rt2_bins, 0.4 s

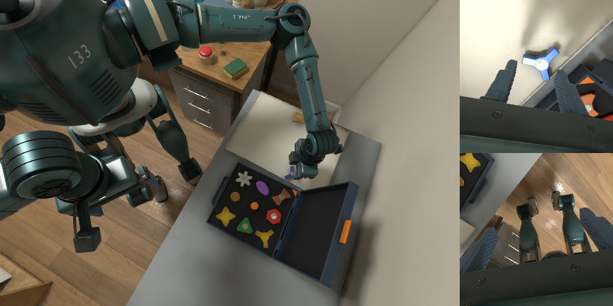R 352 9 293, 0 0 -100, 0 -100 0, 110. L 436 459 52, 0 0 -100, 86 -51 0, 51. Base. Camera 517 155 731, -32 18 -93, 47 88 1

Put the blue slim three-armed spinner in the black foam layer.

0 128 128 128 128 128 128 0 128 128 107 128 128 128 136 128 128 128
